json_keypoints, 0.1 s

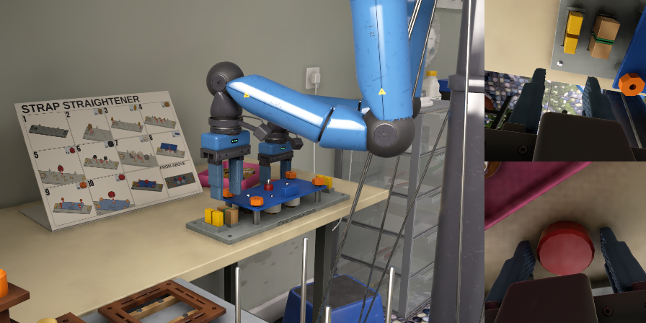R 386 -131 1, 0 0 -100, -28 -96 0, 72. L 324 254 94, 0 0 -100, -29 -96 0, 42. Base. Camera -185 1143 404, 46 -86 -24, -88 -47 0
{"right": {"points": [386.3, -130.3, 120.7, 399.3, -86.4, 0.5, 373.2, -174.7, 0.8]}, "left": {"points": [324.2, 253.7, 214.0, 315.4, 224.0, 94.0, 333.1, 283.1, 94.0]}, "base": [0.0, 0.0, 0.000]}

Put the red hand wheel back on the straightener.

{"right": {"points": [386.7, -130.8, 121.0, 399.4, -86.5, 1.0, 373.4, -174.8, 1.0]}, "base": [0.1, 0.0, 0.000]}
